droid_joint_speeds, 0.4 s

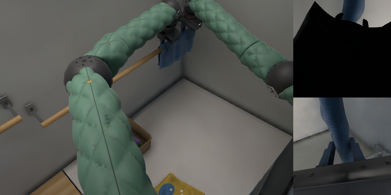R joints 69 2 -28 40 25 -85 -104, 1147 -113 398, 31 4 -95, 82 49 29, 35. L joints 88 12 -94 56 76 -73 -14, 1075 11 405, 31 4 -95, -82 -49 -28, 28. Torso joints 936. Base. Camera 130 243 1037, 71 -9 -70, -21 -97 -10

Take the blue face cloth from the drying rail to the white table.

[-0.01, 0.01, 0.00, 0.04, 0.00, -0.02, 0.01, 0.71, 0.00, 0.00, 0.00, 0.01, 0.00, 0.00, 0.00, 0.76, 0.000, 0.000, 0.000, 0.000]
